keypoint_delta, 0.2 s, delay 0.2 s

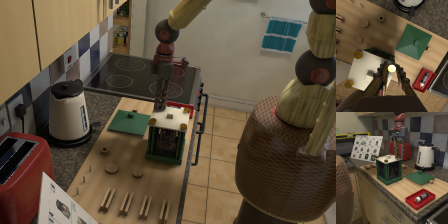R 32 629 1049, -1 100 0, -28 0 96, 23. Camera 1738, 6 54 84, 99 -11 0

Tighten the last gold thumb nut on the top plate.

R501500499471499514527500487
